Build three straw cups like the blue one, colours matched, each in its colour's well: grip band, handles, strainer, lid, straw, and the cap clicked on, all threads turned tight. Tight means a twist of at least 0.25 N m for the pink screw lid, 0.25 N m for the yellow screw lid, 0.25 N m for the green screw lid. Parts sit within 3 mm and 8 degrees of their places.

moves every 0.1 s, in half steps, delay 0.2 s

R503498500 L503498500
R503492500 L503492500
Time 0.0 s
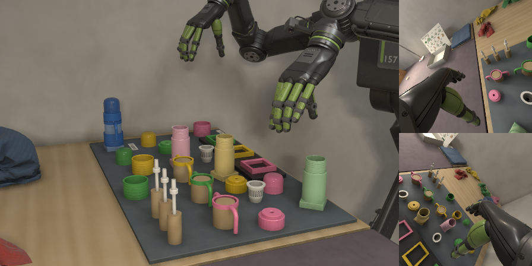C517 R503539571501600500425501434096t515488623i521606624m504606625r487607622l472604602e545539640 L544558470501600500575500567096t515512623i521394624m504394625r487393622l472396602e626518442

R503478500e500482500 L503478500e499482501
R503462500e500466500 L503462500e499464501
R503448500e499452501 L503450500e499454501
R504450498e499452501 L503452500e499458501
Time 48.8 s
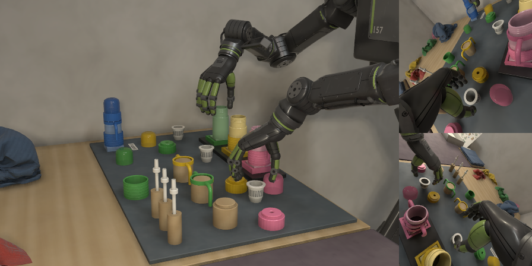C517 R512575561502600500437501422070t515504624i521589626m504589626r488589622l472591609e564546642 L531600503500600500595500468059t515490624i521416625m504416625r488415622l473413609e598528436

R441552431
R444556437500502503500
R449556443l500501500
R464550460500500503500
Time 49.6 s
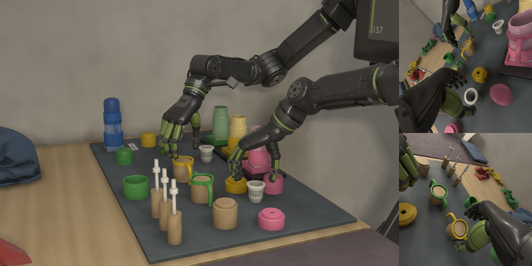C517 R489596536501600501437501422070t515504624i521589626m504589626r488589622l473591609e553555611 L531600503500600500595500468059t515490624i521416625m504416625r488415622l473413609e598528436

hold
hold
hold
R500506500t500505500i500496500m500495500r500496500l500495500
R499514501l500495500
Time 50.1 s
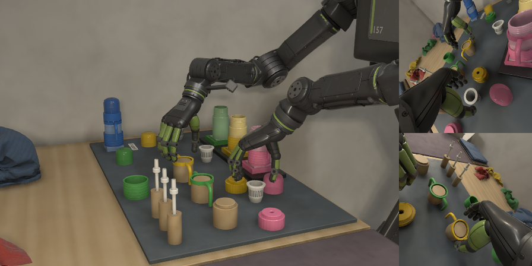C517 R489597535500600500437500422070t515504624i521589626m504589626r488589622l473591609e553555611 L531600503500600500595500468059t515490624i521416625m504416625r488415622l473413609e598528436

R500520503t500505500i500496500m500495500r500496500l500497500
R501518501t500504500i500496500m500495500r500495500l499501499
R503512500t500504500i500496500m500495500r500495500l499503498
Rt500504500i500496500m500495500r500495500l499507498
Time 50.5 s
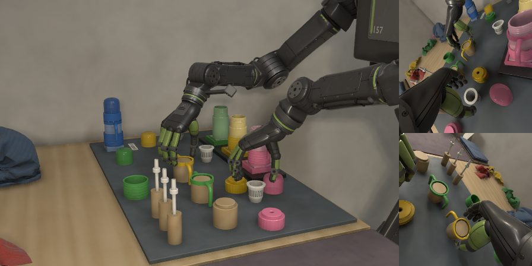C517 R489600536500600500437500422060t515510624i521585626m504584626r488585622l474582611e554556611 L531600503500600500595500468059t515490624i521416625m504416625r488415622l473413609e598528436

Rt500504500i500495500m500495500r500495500l499508498
Rt500504500i500495500m500495500r500495500
R500498500t500499500i500495500m500500499r500495500
Rt500505499i500498499m500499499r500496500
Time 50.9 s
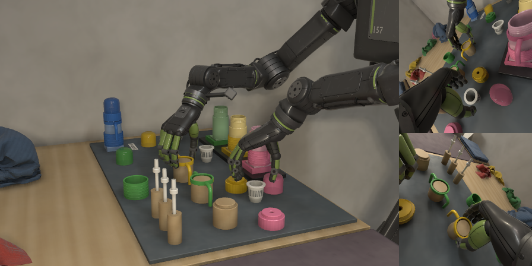C517 R489602536500600500437500422051t515513624i521579626m504578626r488577622l473589609e554556610 L531600503500600500595500468059t515490624i521416625m504416625r488415622l473413609e598528436

R503498500t501512499i500496499m500497499
Rt501519497i500493499m500495499
R503494500t501518498i500492499
R503478503i499490499m500493499r500498500
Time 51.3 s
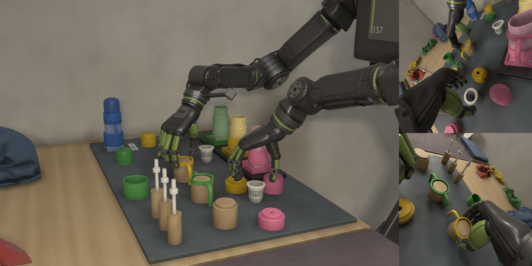C517 R489602536500600500437500422050t515514624i521579625m504578625r488574622l472590609e554556610 L531600503500600500595500468059t515490624i521416625m504416625r488415622l473413609e598528436

R506462505
R521450521
R538446539
R551448554
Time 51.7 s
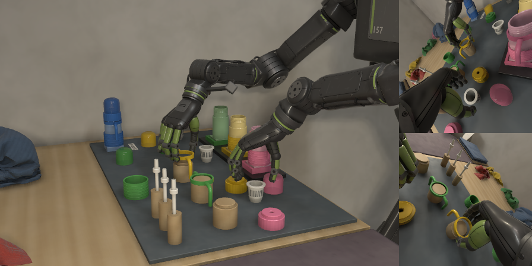C517 R489596537500600500437500422049t515515624i521579625m504578625r488572622l472590609e554555611 L531600503500600500595500468059t515490624i521416625m504416625r488415622l473413609e598528436

R557450562
R560454565
R560456565
R562460566
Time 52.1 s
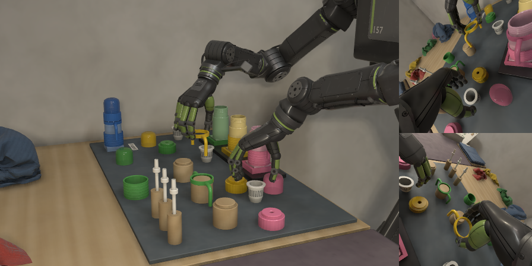C517 R500585549500600500437500422049t515515624i521579625m504578625r488572622l472590609e558553625 L531600503500600500595500468059t515490624i521416625m504416625r488415622l473413609e598528436

R565464569
R566470570
R565476571500498500500
R562488566e555440576
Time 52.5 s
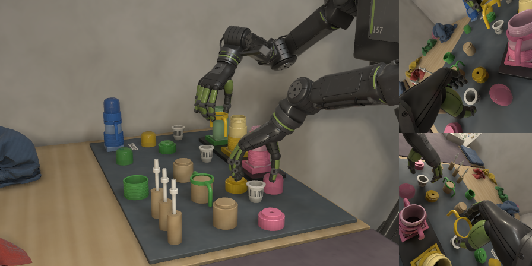C517 R514577564500600500437500422049t515515624i521579625m504578625r488572622l472590609e566547643 L531600503500600500595500468059t515490624i521416625m504416625r488415622l473413609e598528436

R554502556
R537516536
R519522517
R507516507501500499500
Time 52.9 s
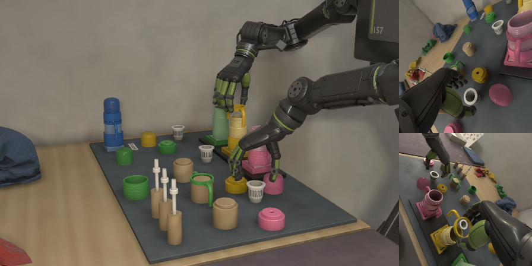C517 R526576577499600500438499422049t515515624i521579625m504578625r488572622l472590609e578534660 L531600504500600500595500467059t515490624i521416625m504416625r488415622l473413609e598528436

hold
hold
hold
R503502500501498501500
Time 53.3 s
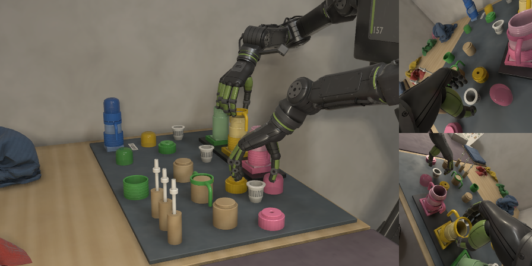C517 R527579579500600500438500422049t515515624i521579625m504578625r488572622l472590609e581531663 L531600503500600500595500468059t515490624i521416625m504416625r488415622l473413609e598528436

R503506500
R503512500
R503516500t500517497i500490499
R501520499
R503522497
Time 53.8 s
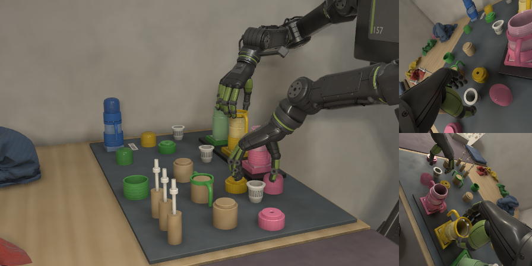C517 R527581579500600501438500421049t515515624i521579625m504578625r488572622l472590609e582532662 L531600503500600500595500468059t515490624i521416625m504416625r488415622l473413609e598528436

R504522498
R503520500501500501500
R503514500
R503508500
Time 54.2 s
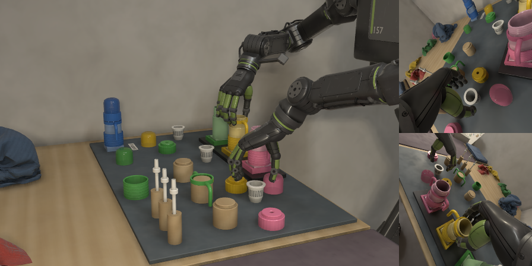C517 R527586579500600501438500421048t514515624i521579625m504578625r488572622l472590609e583535661 L531600503500600500595500468059t515490624i521416625m504416625r488415622l473413609e598528436

hold
hold
R501498499
hold
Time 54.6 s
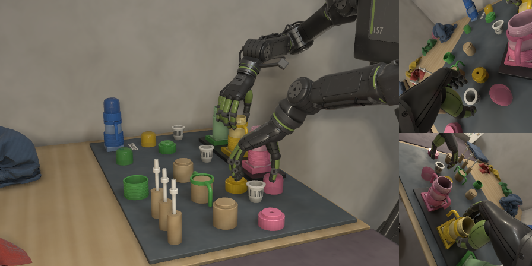C517 R527589579499600501438501421048t514515624i521579625m504578625r488572622l472590609e583536661 L531600503500600500595500468059t515490624i521416625m504416625r488415622l473413609e598528436

Rt500512498i500492499m500494498 L501500499t500495500i500505500m500505500r500505500l500504500
R503496500t500504500i500497500m500498500 L501514499
Rt500499500i500501500m500501500r500501500l500501500 L501528499t500495500i500505500m500505500r500505500l500504500
R503494500t500497500i500504500m500504500r500504500l500503499 L501530499t500496500i500505500m500505500r500505500l500504500
R504490498t500496500i500505500m500505500r500506500l500505498 L503522500t500496500i500505500m500505500r500505500l500504500
R504474498t500493500i500508500m500508500r500513500l500506498 L503512500t500496500i500505500m500505500r500505500l500504500
